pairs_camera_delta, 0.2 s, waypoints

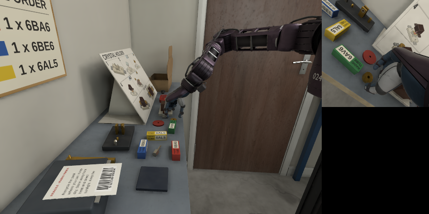R 51 32 670, 0 93 37, -100 -3 8, 22, tips 12 15 104, 13 63 106, 5 36 62, -8 34 56, -18 33 50. Base. Camera 310, 0 -93 -37

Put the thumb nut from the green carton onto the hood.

position x=+0 y=+13 z=+5 grip=-1 thumb thumb_x=+1 thumb_y=+2 thumb_z=+0 index index_x=+0 index_y=-3 index_z=+0 middle middle_x=+0 middle_y=+0 middle_z=+0 ring ring_x=+0 ring_y=+0 ring_z=+0 little little_x=+0 little_y=+0 little_z=+0 | base forward=+0 left=+0 turn_left=+0.0
